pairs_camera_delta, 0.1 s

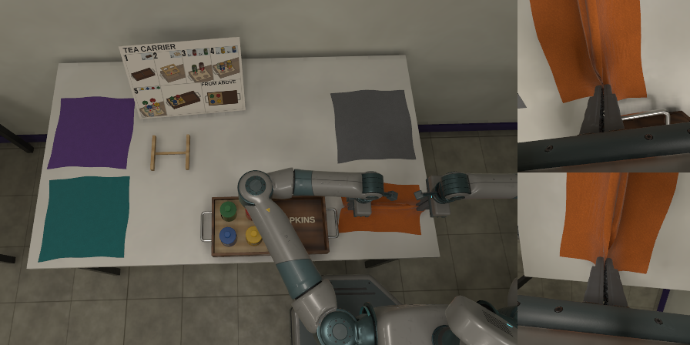R 574 122 1397, 0 32 95, 2 -95 32, 3. L 330 120 1398, 0 31 95, -1 95 -31, 3. Base. Camera 1417, 0 -32 -95

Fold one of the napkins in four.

R: position x=+0 y=-10 z=-30 rotation rx=-0.1 ry=+0.1 rz=-0.1 grip=+1 | L: position x=+0 y=-10 z=-30 rotation rx=-0.1 ry=-0.1 rz=+0.0 grip=-3 | base forward=+0 left=+0 turn_left=+0.0
